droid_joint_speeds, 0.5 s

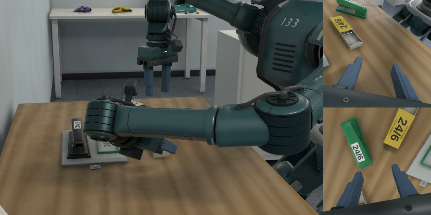R joints 115 41 -109 117 -74 80 -55, 389 -143 118, 1 0 -100, 81 59 1, 52. L joints 74 40 -79 69 -43 101 -101, 439 157 79, -60 -62 -50, -72 70 0, 52. Torso joints 247. Base. Camera 613 1060 445, -18 -94 -29, -98 19 1

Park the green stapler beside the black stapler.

[-0.03, 0.11, -0.08, 0.28, -0.12, -0.10, -0.08, 0.53, 0.00, 0.00, 0.00, 0.00, 0.00, 0.00, 0.00, 0.53, 0.000, 0.000, 0.000, 0.000]
